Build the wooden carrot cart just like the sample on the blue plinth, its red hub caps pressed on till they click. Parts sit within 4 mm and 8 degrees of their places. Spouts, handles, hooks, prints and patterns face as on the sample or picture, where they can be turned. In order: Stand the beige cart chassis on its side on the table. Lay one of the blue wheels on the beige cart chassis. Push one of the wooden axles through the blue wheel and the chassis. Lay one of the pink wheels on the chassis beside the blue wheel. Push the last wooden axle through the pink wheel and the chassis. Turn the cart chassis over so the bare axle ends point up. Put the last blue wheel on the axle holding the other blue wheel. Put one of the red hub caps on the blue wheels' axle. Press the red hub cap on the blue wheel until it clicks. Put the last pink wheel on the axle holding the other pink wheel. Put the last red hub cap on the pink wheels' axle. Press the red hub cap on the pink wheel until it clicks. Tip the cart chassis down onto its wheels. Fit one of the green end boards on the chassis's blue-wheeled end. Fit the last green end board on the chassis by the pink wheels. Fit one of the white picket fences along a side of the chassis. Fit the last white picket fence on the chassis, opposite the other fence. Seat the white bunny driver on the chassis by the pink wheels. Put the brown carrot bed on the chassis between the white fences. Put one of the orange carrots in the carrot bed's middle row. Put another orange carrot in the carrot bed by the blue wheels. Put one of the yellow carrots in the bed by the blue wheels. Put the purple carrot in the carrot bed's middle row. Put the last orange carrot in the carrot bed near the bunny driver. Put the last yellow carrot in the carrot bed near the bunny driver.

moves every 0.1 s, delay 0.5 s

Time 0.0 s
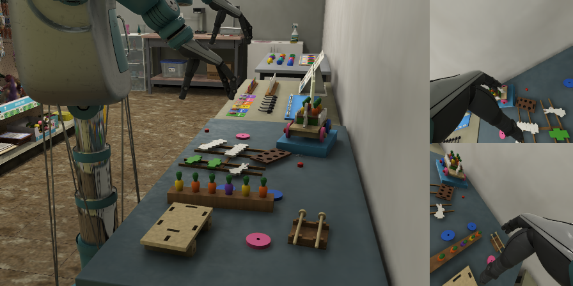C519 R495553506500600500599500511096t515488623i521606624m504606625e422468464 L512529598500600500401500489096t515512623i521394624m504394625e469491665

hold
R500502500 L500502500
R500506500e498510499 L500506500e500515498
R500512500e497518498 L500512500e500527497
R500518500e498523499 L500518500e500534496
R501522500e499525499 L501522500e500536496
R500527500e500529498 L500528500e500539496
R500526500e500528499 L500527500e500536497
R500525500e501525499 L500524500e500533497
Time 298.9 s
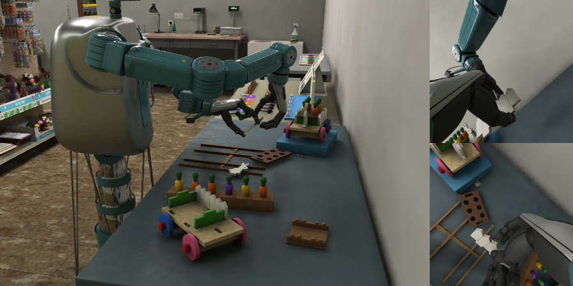C519 R536592585433571522566571475024t515527624i524567625m506567626e495549536 L528595577568570480433571520031t515485625i515423625m506455562e471583665

Rt500505500i500495500m500494500
Ri500495500m500494500
Rt500504500i500495500m500494499
Rt500504500i500495500m500494499
Rt499504500i500495500m500495500
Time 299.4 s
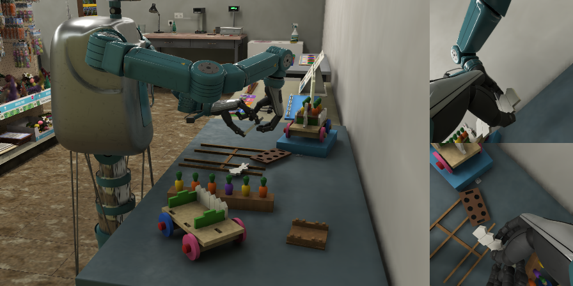C519 R534593586433571521566570474024t515527624i524567625m506567626e495550536 L528595577568570480433571520031t515485625i515423625m506455562e471583665

Rt499504500i500494500m500495500
Rt500502500i500494500m501500500
Rt500499500i500494500
Rt500506498i499498499m500496498
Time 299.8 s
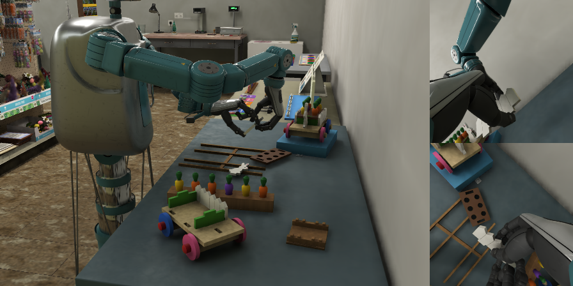C519 R534593586433571521566570474013t516532624i524561626m506560626e495550536 L528595577568570480433571520031t515485625i515423625m506455562e471583665

Rt501512497i499497498m499494498 Lt499487498
Rt502516495i499496497m499493497
Rt502514495i499495497
hold
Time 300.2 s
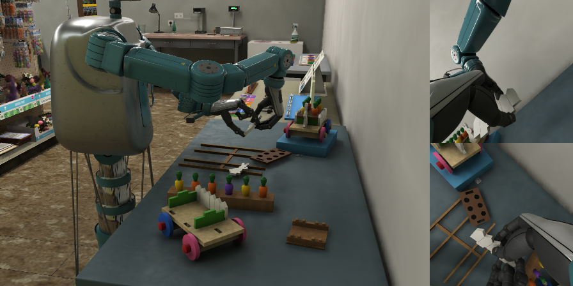C519 R535593586433571521566570474006t515535625i524555626m506556626e495550536 L528595577568570480433571520032t515485625i515423625m506455562e471583665

Rt501512496i498494498
hold
hold
Lt501493499i501506499
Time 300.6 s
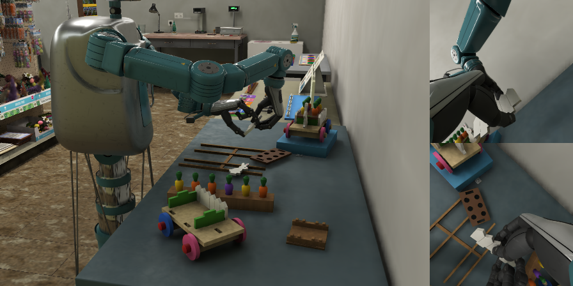C519 R535593586433571521566570474003t515537624i524555625m506555625e495550536 L528595577568570480433571520032t514486624i515423625m506455562e471583665

Lt499500500i500500501
Lt500501500i500499500
Lt500501500i500499500
Lt500502500i500498500
Lt500502500i500497500
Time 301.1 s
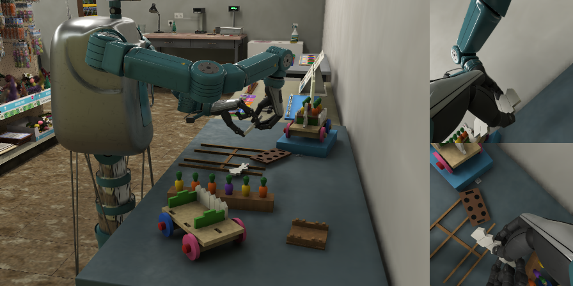C519 R535593586433571521566570474003t515537624i523555625m506555625e495550536 L528594577568570480433571520032t514486624i515423625m506455562e471583665

Lt500507500i500493500m500501504
Lt501505500m500502507
Lt501503500m500501508
Lm500500506
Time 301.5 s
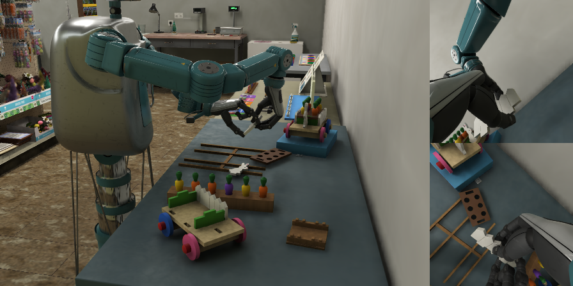C519 R534593586433571521566570474003t515537624i523555625m506555625e495550536 L528594577568570480433571520035t514488624i515421626m506455562e471583665

Lm500500505
hold
R502502498 L497497501
R507506496 L491491502t500499500
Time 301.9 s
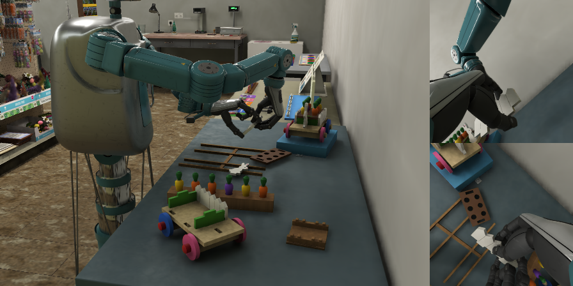C519 R534593586433571521566571474003t515537624i523555625m506555625e495550536 L528595577568570480433571520043t515493624i515414626m506457568e471583665

R509504486 L487487504
R508494469 L486485505
R500488456501498497500 L489488504
R489489451501494494500
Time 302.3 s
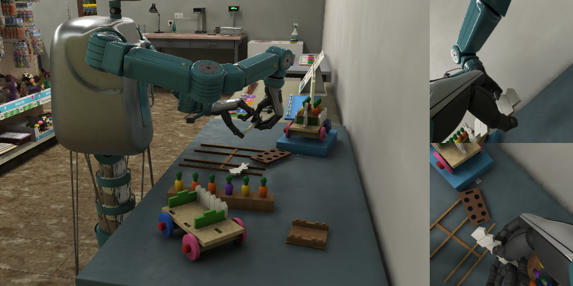C519 R535594585433571521566570474003t515537624i523555625m506555625e494551536 L527594577568570480433571521043t515493624i515414626m506457574e471583665

R480493451501491493500e475500447
R475496453501490492500e469499446
R472498454502489491500e463499447
R471499454502489490500
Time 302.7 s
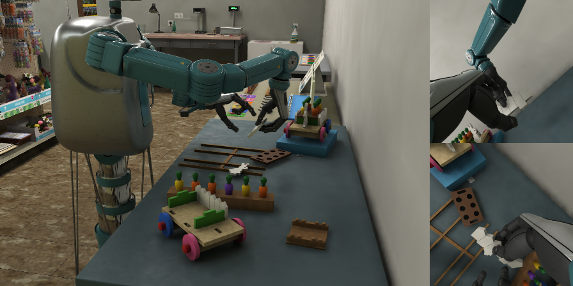C519 R537592574434572521567570475003t515537624i523555625m506555625e493549529 L522589579568570480433571520042t515493624i515414626m506457574e471584667

R471499454501489490500
R472499455501489490500
R472499455502489491500
R472499454502488491500t500512496m499493497
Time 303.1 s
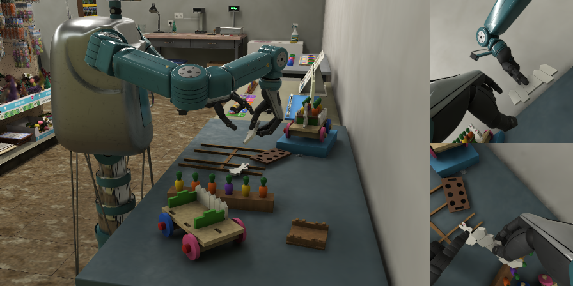C519 R530591556439578515577562485003t515537624i523555625m506555625e484550512 L522588579568571480433571520042t515493624i515414626m506457574e471584667

R472499453501488491500
R471499453501489490500
R471499454502490490500
R471499454502489490500
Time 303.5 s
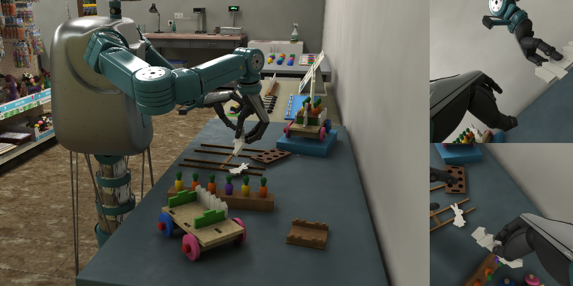C519 R517591534452587507587548502003t515537624i523555625m506555625e460546488 L522588579568570480433571520042t515493624i515414626m506457574e471584667

R472499453501489490500
R472499453501489490500e454469504
R472500453501489490500e458479506
R472500452501489490500e462488507
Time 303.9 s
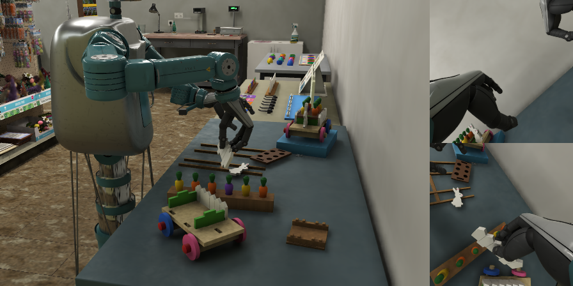C519 R505591514464593502592535518003t515537624i523555625m506555625e435533478 L522588579568570480433571521042t515493624i515414626m506457574e471584667

R471500452501488490500
R471500453501488490500
R471504457501488491500
R471512463501488491500
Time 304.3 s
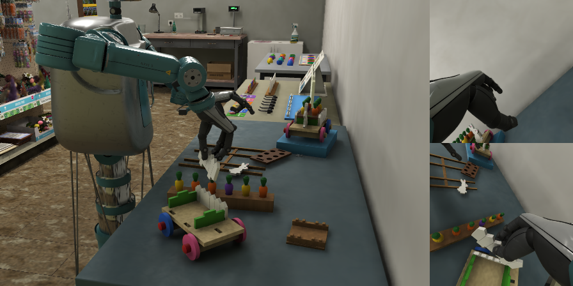C519 R495590497476597499592523531003t515537624i523555625m506555625e419522478 L522588579568570480433571520042t515493624i515414626m506457574e471584667

R477523482501490492500
R487534508
R496536521499498499500 L500500500
R501531519
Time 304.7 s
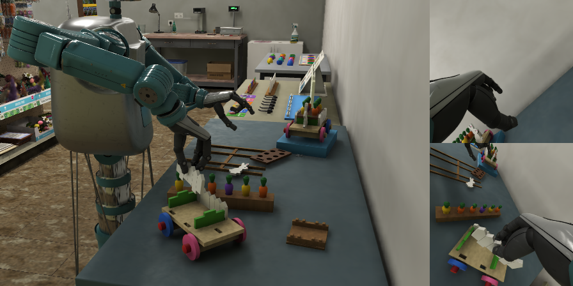C519 R484591477491600499588508546003t515537624i523555625m506555625e404519481 L522588579568570480433571521042t515493624i515414626m506457574e471584667

R502521511
R501512505
R501505502
R501502501
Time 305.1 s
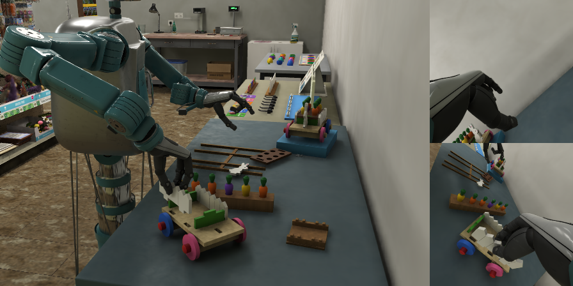C519 R476604474500600500583500556003t515537624i523555625m506555625e399525482 L522588579568570480433571520042t515493624i515414626m506457574e471584667

hold
hold
Rt499511496
hold
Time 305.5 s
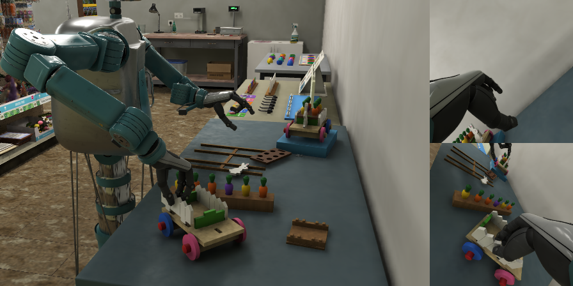C519 R477610477500600499583500556003t515537624i523555625m506555625e400526481 L522588579568570480433571521042t515493624i515414626m506457574e471584667

hold
hold
R500501500501500499500
R501502501
R502503502501501499500
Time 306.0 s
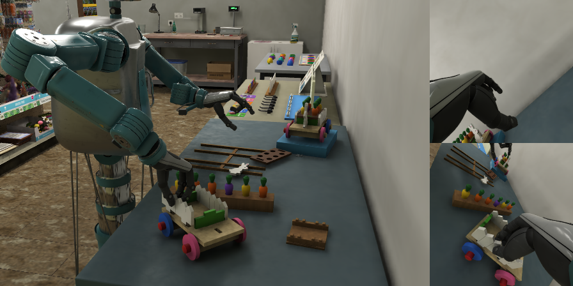C519 R477610477500600499583500556003t514536624i523555625m506555625e400526481 L522588579568570480433571520042t515493624i515414626m506457574e471584667

R503504502500502498500
R502504502
R501504501500501499500
R500504501
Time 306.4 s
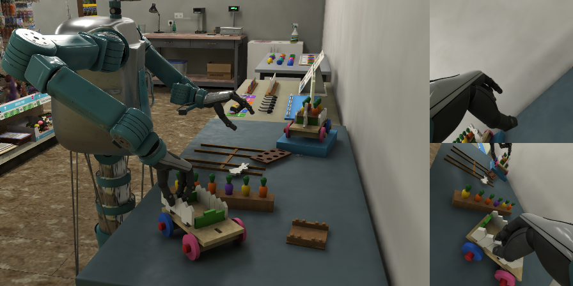C519 R477610477501600500583499556003t514536624i523554625m506555625e400527481 L522588579568570480433571520042t515493624i515414626m506457574e471584667

R500503500
hold
hold
hold
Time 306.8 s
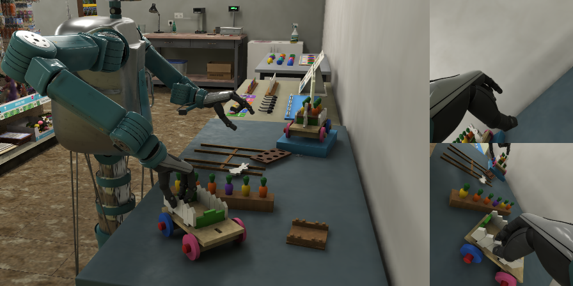C519 R478612478503600500584498554003t514536624i523554625m506555625e400528481 L522588579568570480433571520042t515493624i515414626m506457574e471584667

hold
hold
hold
hold
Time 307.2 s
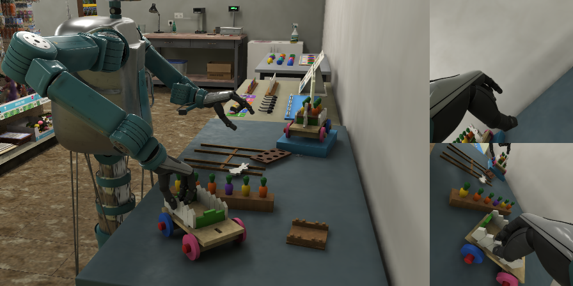C519 R478613478503600500584497554003t514536624i523554625m506555625e401528481 L522588579568570480433571520042t515493624i515414626m506457574e471584667

Rt501520493i498490496m500489494
Rt503530486i497485493m499484491
R500502500t503531486i497484493
R500504500
R500506501t502531485
R500508501
R500509500499500500500
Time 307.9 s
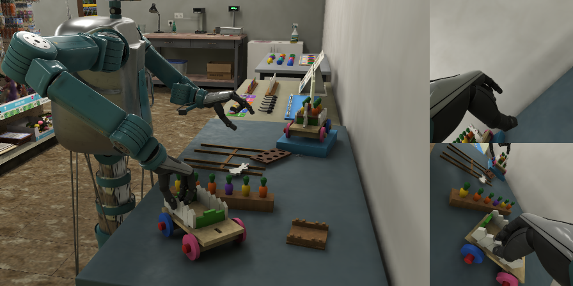C519 R478613478503600500584497554002t514537624i523554625m507554625e401528481 L522588579568570480433571520042t515493624i515414626m506457574e471584667

R500509500
R500510500
R500510500500500501500t504532484i494487493m496485492
hold
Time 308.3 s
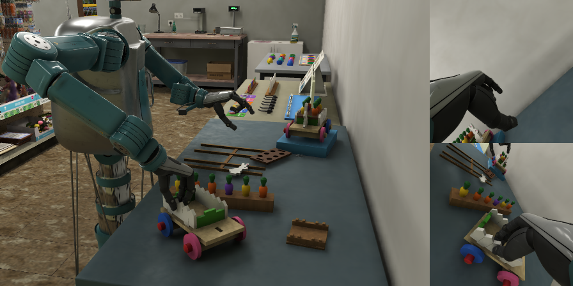C519 R478614478503600500584497554001t515537624i526552625m509554625e401529481 L522588579568570480433571520042t515493624i515414626m506457574e471584667

hold
hold
hold
hold
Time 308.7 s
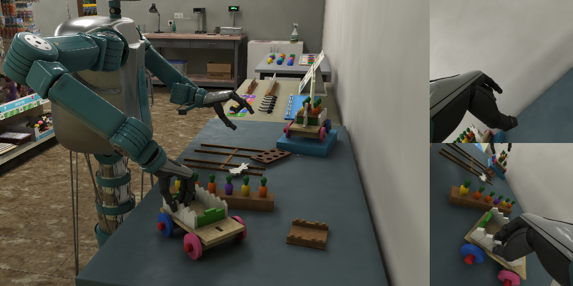C519 R478615479504600499584497553001t515537624i526552625m509554624e401529481 L522588579568570480433571520042t515493624i515414626m506457574e471584667

hold
hold
R499504500t503517494i499493497m503492496
R500500500500500500500t499500500i500499500m500499500
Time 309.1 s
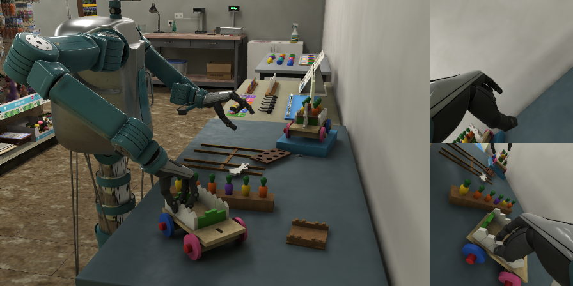C519 R478615479503600499584498553001t512537624i523553624m501554624e402529480 L522588579568570480433571520042t515493624i515414626m506457574e471584667

Rt500499500i500501500m499501500
R500499500t500499500i500501500m499501500 L500501500500500501500t500498500i500501500
R500492500t500499500i500502500m499502500 L499506499501501505500t500495500i500504500e506492501
R500483500t501498500i500503500m500502500 L498514498504503509500e511487502
R500477500500500501500t502493500i500509500m501509500 L498522498507505514500t500496500i500504500e509489502
R500477501t503494500m503508500 L498529497508506519500t499500500i500501500e509489501
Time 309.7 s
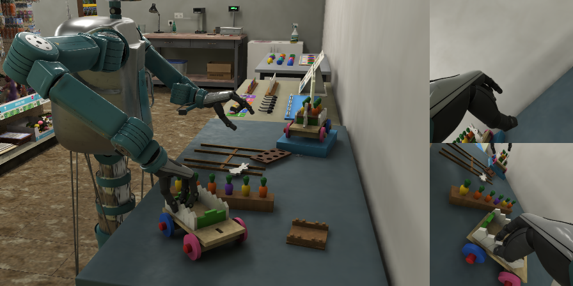C519 R478615479503600499584498554003t512536624i523554625m502555625e401528481 L522588579568570480433571520042t515493624i515414626m506457574e471584667

R500485500t502497500m504506500 L498531496509507521500t500496500i500505500m500500499e511485500
Ri500503500 L497532496509507521500t500499500i500502500m500500501e509487498
Rm503501500 L497531496509507520500t500498500i500503500m500500501e507489496
L497532496509507520500i500499500e509485493
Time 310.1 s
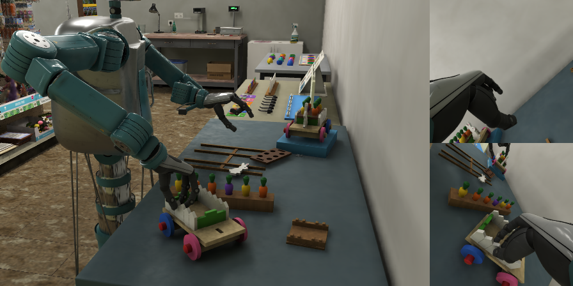C519 R478610479503600499585498553009t512533624i523557625m500558625e399526481 L521593578561577481427564525037t515489624i515417626m506457574e474580667

L498532496509507521500e508485490
L498530496509507520500
L498523497506505515500
L498514498503503509500
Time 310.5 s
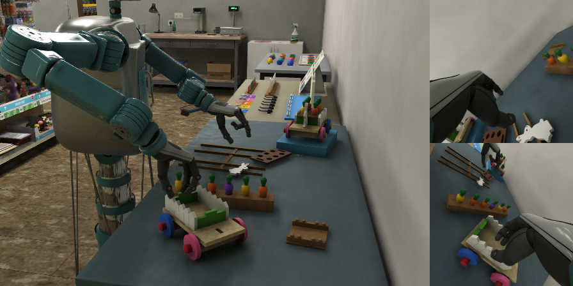C519 R478605479502600499585498553021t515528624i523565625m504565625e398524482 L519606577534593487415536539032t515486624i515421626m506457574e478575666

L499506499
L499502499500501501500
hold
L500500501
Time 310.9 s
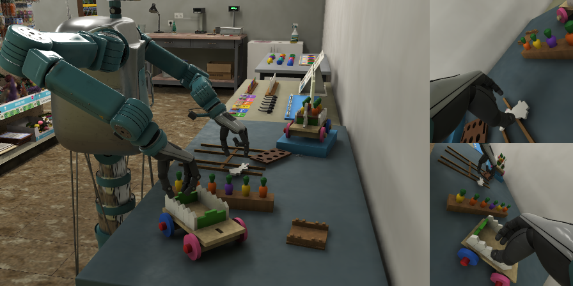C519 R478605479503600499585498553022t515528624i523565625m506565625e398524482 L517620576506600498414506550032t515486624i515420626m506457575e480571661

hold
hold
hold
L500507500501500500500
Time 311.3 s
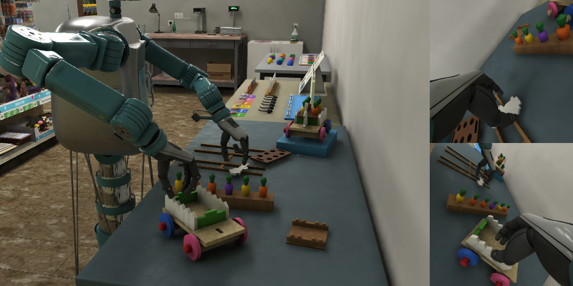C519 R478605479503600499585498553022t515528624i523565625m506565625e398524482 L516622575500600499415501552032t515486624i515420626m506457575e480571661

L500514500
L500518500
L500517500
L500513500
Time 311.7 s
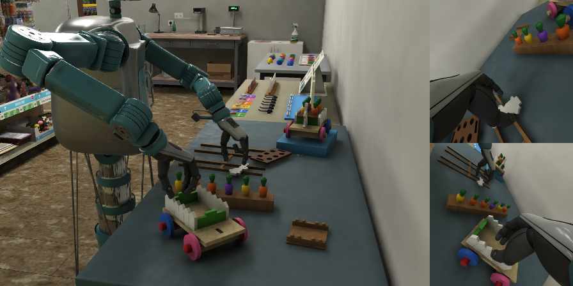C519 R478605479503600499584498553022t515528624i523565625m506565625e398524482 L517622576500600499415501552032t515486624i515420626m506457575e480571661

L500508500
hold
hold
L500500500t500497500i500503500
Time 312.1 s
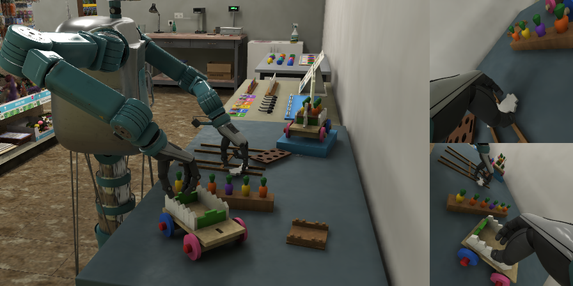C519 R478605479503600499584498553022t515528624i523565625m506565625e398524482 L517628576500600500415500552032t515486624i515420626m506457575e478573660

Lt500495500i500505500
Li500505500
Lt500496500i500506500
Lt500496500i500507500
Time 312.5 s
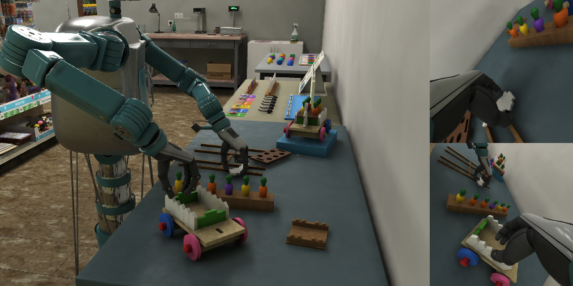C519 R478605479503600499585498553022t515528624i523565625m506565625e398524482 L517630576500600500415500552032t515486624i515420626m506457575e477574659

Lt501500500i500502500
Lt501495499i501505499m500500499
Lt501491499i501509498m500500497
Lt500489498i501510498
Lt500488498i501512498m500500497
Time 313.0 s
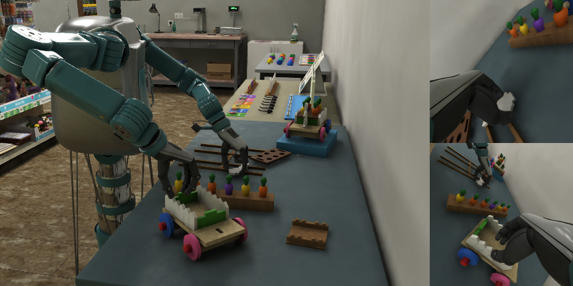C519 R478605479503600499585498553022t515528624i523565625m506565625e398524482 L517631576500600500415500552025t515481624i515426626m506457575e477574659

Lt500487498m500500497
Lm500500497
Lm500500497
Lt501488498i502513497m500500497
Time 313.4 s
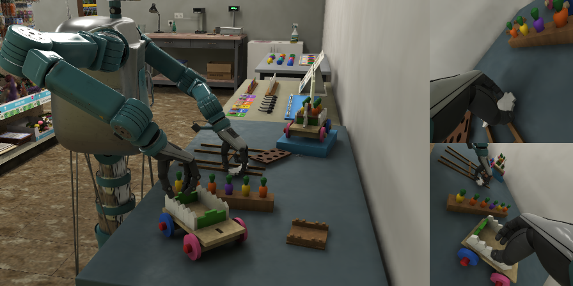C519 R478605479503600499585498553022t515528624i523565625m506565625e398524482 L517630576500600500415500552024t515481624i515428626m506457573e477574659

R503497505t500498500i500502500m500501500 L500496500m500500497
R509492514500500501500 L500489500m500500497
R515486525499501503500 L502481501504503496500e508488500
R520480534498502504500 L503476502509507489500m500499498e511482497
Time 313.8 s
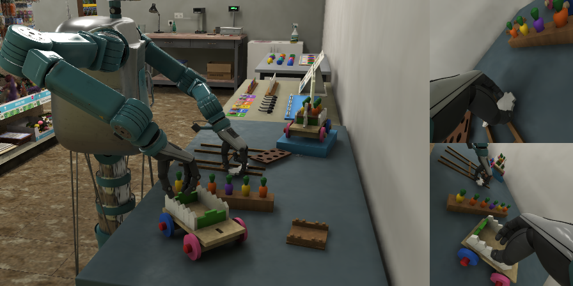C519 R478605479503600499585498553022t515528624i523565625m506565625e398524482 L517630576500600500415500552023t515480624i515428626m507457568e477574659

R523478540498502504500 L504476503514510484500
R525479542498501505500 L504479504516511482500
R525482543498502505500 L505482504517512482500e502493493
R526486544498502505500 L505484503517513481500e497503495
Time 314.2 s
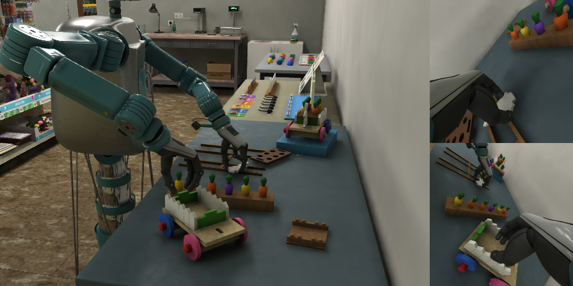C519 R482602484501600498585500553025t514527624i523567625m506566625e400522482 L517626576502600502415501553023t515480624i516428626m507456565e479572660

R527490545499502505500 L504485504517513481500e496507497
R527492545499502504500 L505485505517512481500e496507499
R527493545498503504500 L505486505517512481500e496508500
R527493545498503505500 L505486505516512481500e496508502
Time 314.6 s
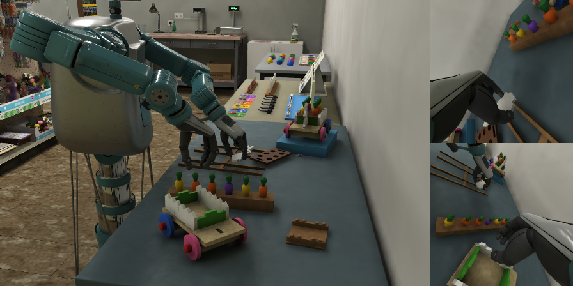C519 R491593501494600494586508551025t514526624i523567625m506566625e410516480 L520617578528593521426507567023t515480624i516428626m507455564e482566657

R528493546498502505500 L505486506516512481500e496508505
R528493546498502505500 L506486506517512481500e496509507
R527494546498502505500e562536523 L505488505514510484500e497508507
R527494545497502505500 L503492503509507489500e498505506
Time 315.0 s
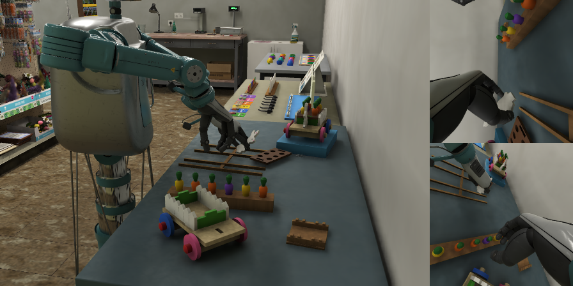C519 R501590518488599492586515549025t514526624i523567625m506566625e421522478 L523611580554577534440507580023t515480624i516428626m507455564e481568657

R527493545497501505500 L502496502505504494500e499503504
R526493546498501505500
R526494546498502504500 L500500501501500499500
R527493546498502504500
